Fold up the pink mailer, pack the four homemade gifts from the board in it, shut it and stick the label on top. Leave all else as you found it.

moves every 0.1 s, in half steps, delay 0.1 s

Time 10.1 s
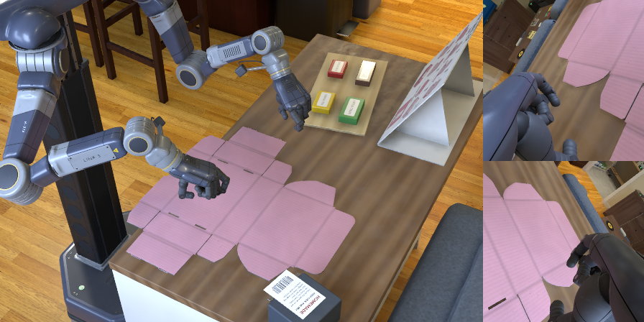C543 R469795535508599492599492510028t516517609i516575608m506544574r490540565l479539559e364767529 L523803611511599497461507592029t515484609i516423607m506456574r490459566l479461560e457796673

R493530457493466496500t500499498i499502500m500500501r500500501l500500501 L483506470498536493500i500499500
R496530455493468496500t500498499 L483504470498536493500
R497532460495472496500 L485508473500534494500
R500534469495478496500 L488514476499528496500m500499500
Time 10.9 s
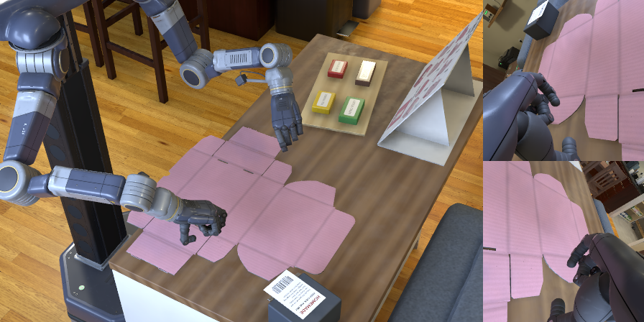C543 R470810520516598491590490543029t516516607i516577608m506544574r490540566l479539560e366770530 L519809600516598491500509600029t516483607i516423607m506456575r490460566l479461559e459794671

hold
hold
hold
R499498502
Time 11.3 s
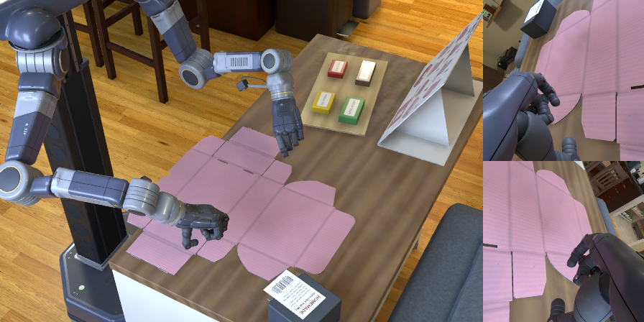C543 R470812520515598490590490543029t516516607i516578608m506544574r490540566l479539560e366770531 L520812599516598491500509600029t516483607i516423607m506456575r490460566l479461559e459794671

hold
R499496502 L499498504
R499496504
L499498504
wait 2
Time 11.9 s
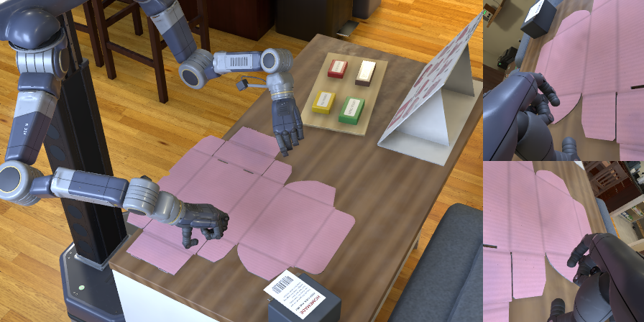C543 R470812521515598490590490543029t516516607i516578608m506544574r490540566l479539560e366770530 L520812599516598491500509600029t516483607i516423607m506456575r490460566l479461559e458795671

hold
R499506502e502506499 L499508502e502508499
R499522502e502522499 L499522502e502522499
R499534502e504536499 L499536502e502534499
R499538502e504540499 L499540502e502540499
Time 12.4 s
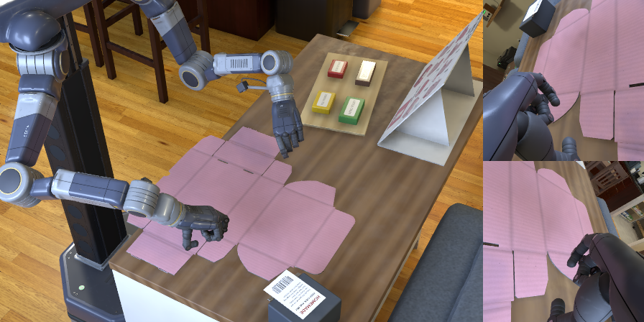C543 R470814520515598490590490543029t516516607i516578608m506544574r490540566l479539560e366772530 L520814599516598491500509600029t516483607i516423607m506456575r490460566l479461559e458797671

R499532502e502536499 L498534501e502536499
R499518504e502522499 L497518503e502522499
hold
hold
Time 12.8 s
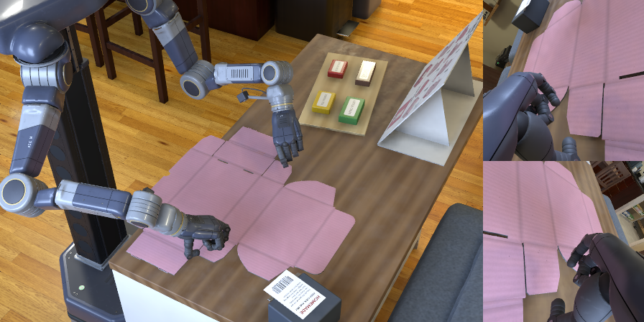C543 R471821521515598490590490543029t516516607i516578608m506544574r490540566l479539560e366780530 L520822599516598491500509600029t516483607i516423607m506456575r490460566l479461559e458805671

R498500501
hold
hold
R504518501 L501520498
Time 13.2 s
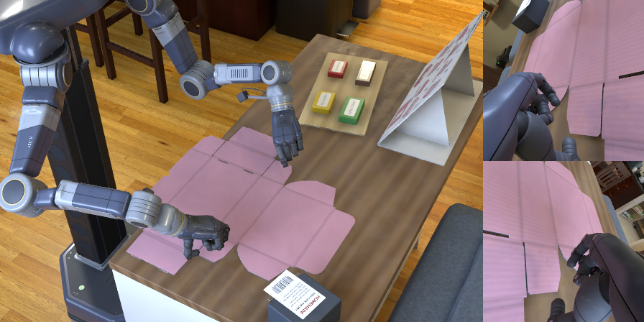C543 R470822520515598490590490543029t516516607i516578608m506544574r490540566l479539560e366780530 L520822599516598491500509600029t516483607i516423607m506456575r490460566l479461559e458804671

R506538502500498500500 L501538496
R505536504 L501536498
R501524502 L500524500498500499500
R499512502 L498512501
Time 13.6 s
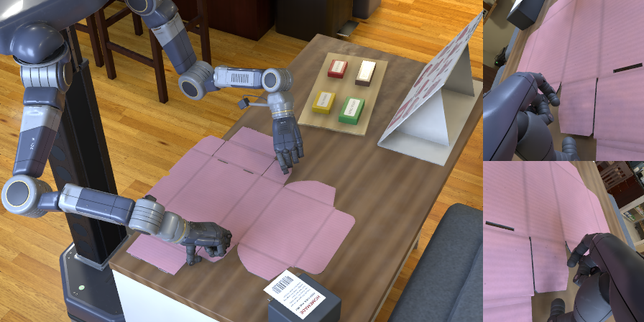C543 R472828520515598491589490544029t516516607i516578608m506544574r490540566l479539560e368782532 L520828599516598491500509600029t516483607i516423607m506456575r490460566l479461559e457805672

hold
hold
Lt500501500
hold
R502500507 L497502497
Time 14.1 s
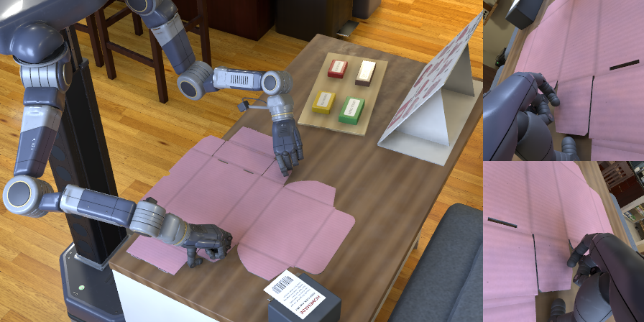C543 R472829520515598490589490544029t515517607i516578608m506544574r490540566l479539560e368783532 L520829598516598490500510600029t516483607i516423607m506456575r490460566l479461559e456805672

R505498512 L494500492
R508498515t501500500 L491500489
R508498517 L494500492
R513498528 L503500513
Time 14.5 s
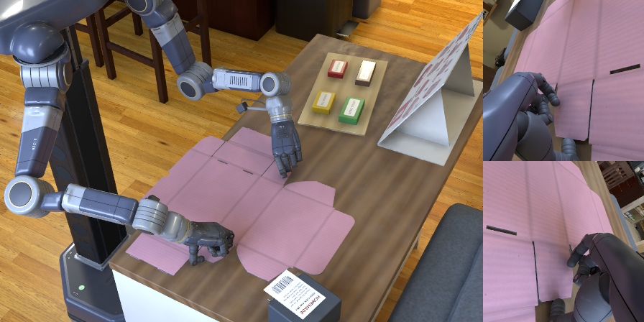C543 R473829522515598490589491544030t515516607i516578608m506544574r490540566l479539560e369783532 L519829597516598491500510600030t515484607i516423607m506456575r490460566l479461559e456805672

R520498547e513500497 L511502536t501500500
R527498559500498500500e518500497 L517502552499498502500
R530500564t503502499e523502500 L519502559t503499500
R528500562501498498500 L518502555
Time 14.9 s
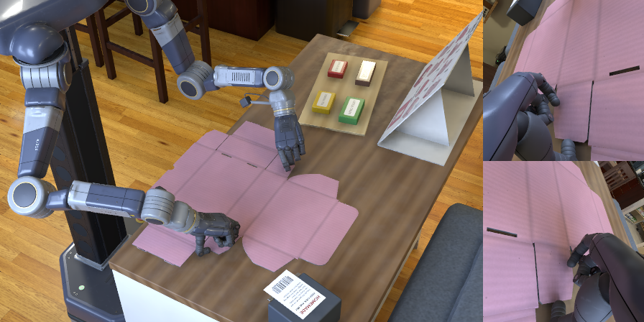C543 R478829532515598490589491545031t514515607i516578608m506544574r490540566l479539560e372783532 L523829607516598491499509600030t514485607i516423607m506456575r490460566l479461559e456806675

R521498552t504502499 L516500548498498499500
R508492525 L515496537
R490486497t504502499 L512488532t503498499
R463476483500500500500 L500478544
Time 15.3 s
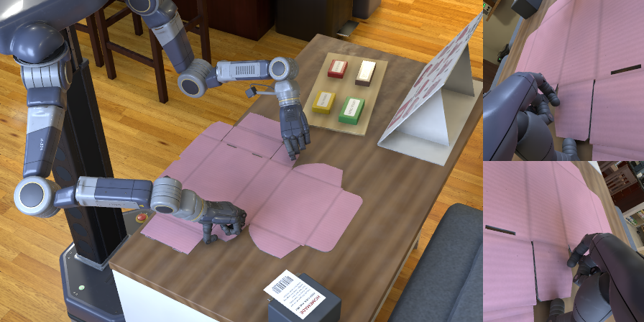C543 R480828538516598490588490546029t517517607i516578608m506544574r490540566l479539560e373784533 L526829615516598490498510599029t517484607i516423607m506456575r490460566l479461559e456806676

R438472485t499500500 L485472562t499500500
R410482489t498499500e423502516 L468482585
R390494492e406506530 L457492602
R384500492e403508543 L453498607
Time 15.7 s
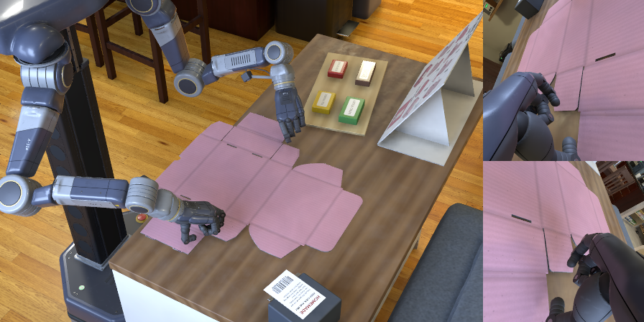C543 R461824534516598490588490546029t517517607i516578608m506544574r490540566l479539560e355784537 L520824633516598490498511599029t516483607i516423607m506456575r490460566l479461559e449810682

R393500495 L457500600
R435500496 L473502561
L492502521
Lr500499500
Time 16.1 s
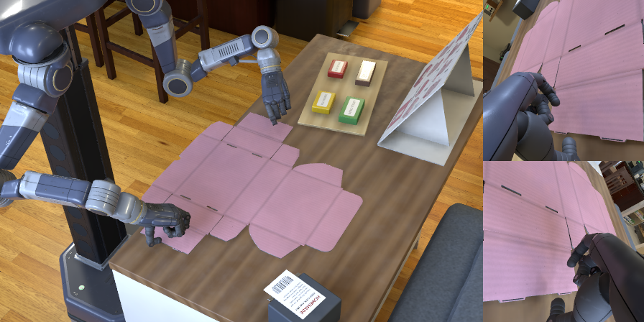C543 R446824533516598490588490546029t517517607i516578608m506544574r490540566l479539560e343785544 L514824647517598490498511599029t516483607i516423607m506456575r490460566l479461559e442811684

hold
hold
R495498503
L495498503
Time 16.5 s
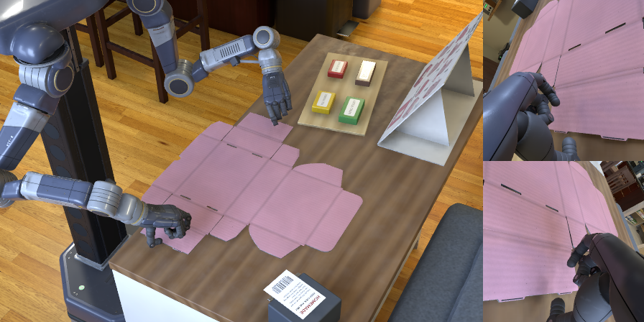C543 R447824533516598490588490546029t517517607i516578608m506544574r490540566l479539560e343785544 L514824647516598490498510599029t516483607i516423607m506456575r490460566l479461559e443811684

hold
hold
hold
R499508502 L498508501
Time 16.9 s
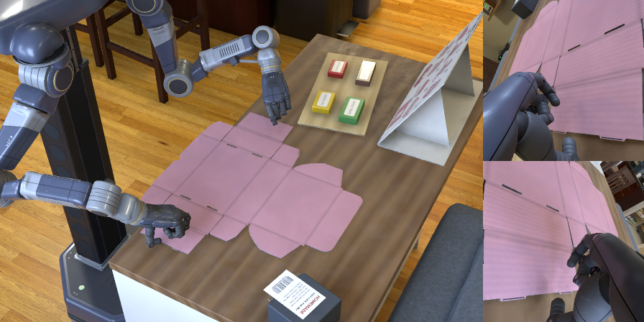C543 R446824533516598490588490546029t517517607i516578608m506544574r490540566l479539560e343785544 L514824647516598490498510599029t516483607i516423607m506456575r490460566l479461559e442811684

R499518502 L496518499
R499522502 L496524499
R499520502 L498522499
R499510502 L498512499
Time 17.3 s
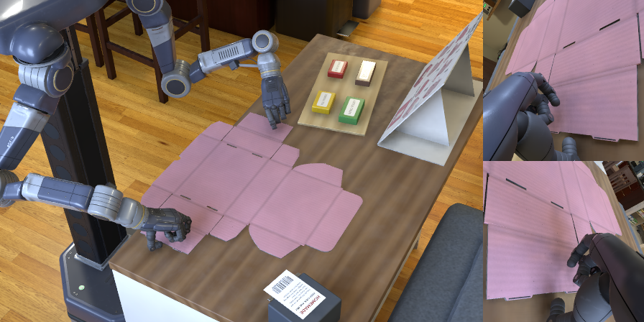C543 R446828533516598491588490546029t517517607i516578608m506544574r490540566l479539560e343787545 L513828646516598490498510599029t516483607i516423607m506456575r490460566l479461559e440812684

R501502504 L497504497
R504500507 L495504495
R507500512t499499500 L493502490
R506498514 L491502487
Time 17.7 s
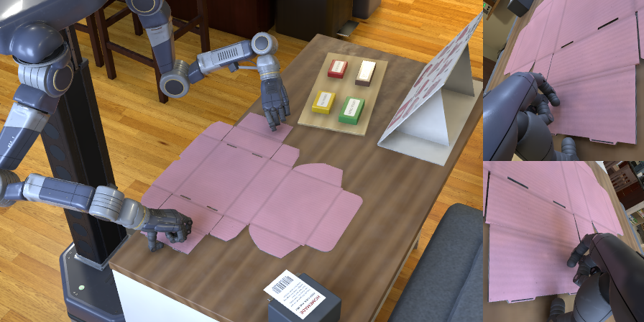C543 R447829534516598490588490546029t516517607i516578608m506544574r490540566l479539560e344787545 L513829645516598491498510599029t515483607i516423607m506456575r490460566l479461559e439812684

R506498514 L491502489
L492502492
Rt502501500
R502500507 Lt503499499
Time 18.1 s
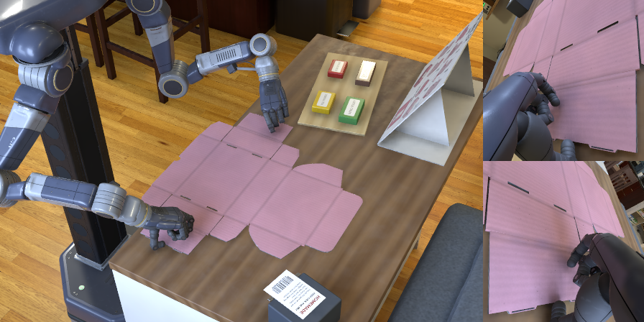C543 R448829535516598490588491546031t514515607i516578608m506544574r490540566l479539560e344788545 L512829644516598491498510600030t514485607i516423607m506456575r490460566l479461559e439812684

Rt503502499 Lt504498499
R502500507502500499500 L495502495498500501500
R502496507508500494500t504503499 L495498495491502504500t505498499
R502492509514498487500 L495496496481502507500
R502490509517498484500t504504498 L493494496479502509500t505497498
R502490509517498484500 L493492496479502509500
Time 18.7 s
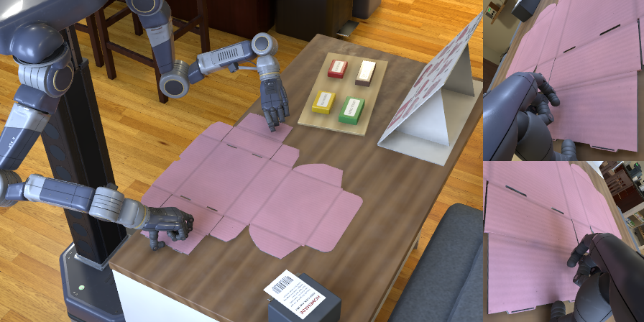C543 R448828535521598496587483546031t514515608i516578608m506544574r490540566l479539560e344790548 L512828644513598483498518598031t514485607i516423607m506456575r490460566l479461559e440812684

R501490511517498484500 L493492494477502508500t505496498
R501490513517498484500t505505497 L493490494477502508500
R503488513516498488500 L491490493483502508500t506496497
R504486514512498493500t506505497e502500501 L491490493490502506500
